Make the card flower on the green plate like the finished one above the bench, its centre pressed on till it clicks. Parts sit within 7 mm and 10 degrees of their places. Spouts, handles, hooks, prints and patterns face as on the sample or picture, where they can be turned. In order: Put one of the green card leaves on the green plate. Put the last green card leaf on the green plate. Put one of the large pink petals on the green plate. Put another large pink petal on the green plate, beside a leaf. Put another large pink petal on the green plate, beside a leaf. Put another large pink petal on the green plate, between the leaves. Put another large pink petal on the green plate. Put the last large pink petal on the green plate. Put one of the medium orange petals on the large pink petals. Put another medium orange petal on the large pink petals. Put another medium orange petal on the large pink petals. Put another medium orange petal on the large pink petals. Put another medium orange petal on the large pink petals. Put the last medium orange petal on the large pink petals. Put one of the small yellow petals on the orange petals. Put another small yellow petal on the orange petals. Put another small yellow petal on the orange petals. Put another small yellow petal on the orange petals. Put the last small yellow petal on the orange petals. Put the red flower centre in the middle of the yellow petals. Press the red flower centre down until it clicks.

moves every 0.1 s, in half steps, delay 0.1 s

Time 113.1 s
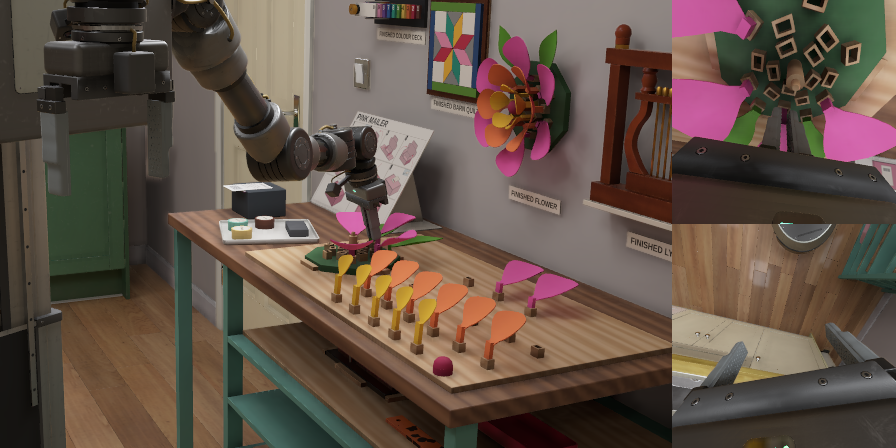C513 R447546474500600500558500581110e389463461 L522634774523597512455500590010e474576700

L500516500500500500500
hold
L500504500
hold
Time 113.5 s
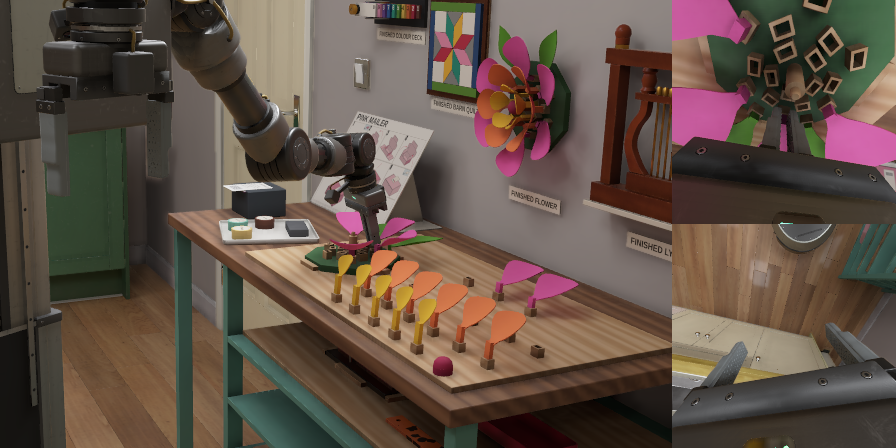C513 R447546474500600500558500581110e389463461 L522637774523597512456500590010e473576700

hold
L500504500500500500507
hold
L500502500
hold
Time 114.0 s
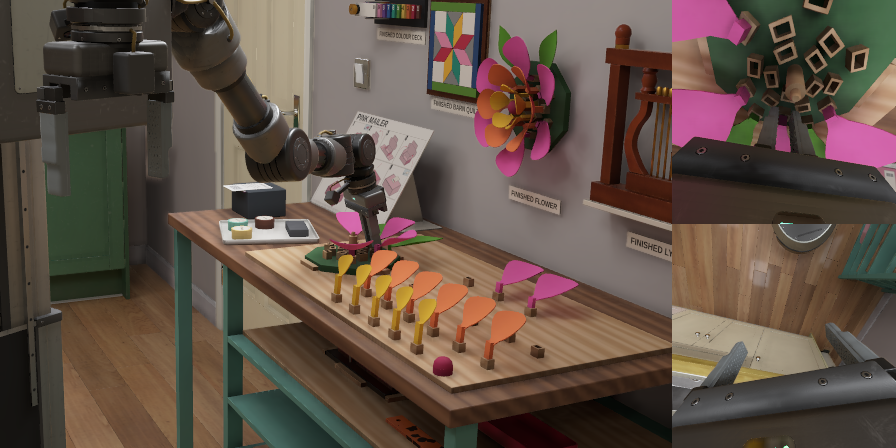C513 R447546474500600500558500581110e389463461 L522637774523597512456500590017e473576699

hold
hold
hold
L495482498
